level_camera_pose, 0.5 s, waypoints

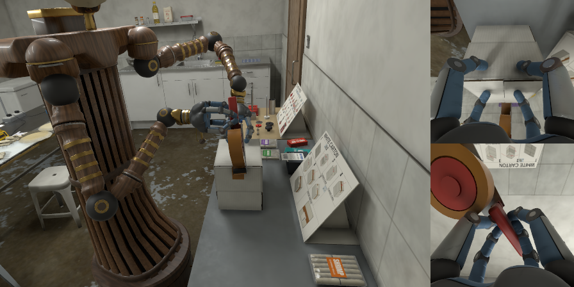R 50 371 1005, 98 -1 -18, 12 -71 70, 11, tips 0 -19 176, 31 -3 178, 27 12 170, -6 -1 170. L 71 567 1193, -7 85 -52, 79 36 50, 91, tips 0 56 179, 56 1 179, 1 -55 178, -54 1 178. Base. Camera 1544, -3 43 90, 100 7 0
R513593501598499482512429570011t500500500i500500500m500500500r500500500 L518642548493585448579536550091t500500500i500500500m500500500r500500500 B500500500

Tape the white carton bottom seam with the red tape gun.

R515592521599500485509421561000t500523484i454503472m472475483r519501484 L517642548493586450579535550099t500508500i497494498m503495501r495500501
